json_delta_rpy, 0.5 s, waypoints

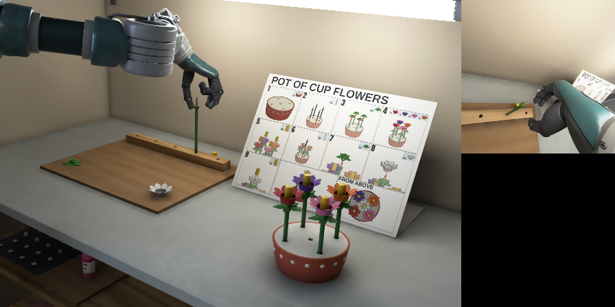R 597 -438 180, 0 0 -100, 64 -77 0, 34, tips 15 22 124, 23 71 126, 6 71 126, -10 40 66, -22 39 59. Base. Camera -698 -898 543, 90 26 -34, 29 -96 3

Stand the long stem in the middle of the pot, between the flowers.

{"arm": {"position": {"x": 24.0, "y": 19.1, "z": -12.3}, "thumb": {"thumb_x": -0.1, "thumb_y": 0.2, "thumb_z": 0.0}, "index": {"index_x": 0.0, "index_y": 0.6, "index_z": 0.0}, "middle": {"middle_x": 0.0, "middle_y": 0.7, "middle_z": -0.4}, "ring": {"ring_x": -0.1, "ring_y": 0.1, "ring_z": 0.6}, "little": {"little_x": 0.7, "little_y": -0.3, "little_z": -0.2}}}
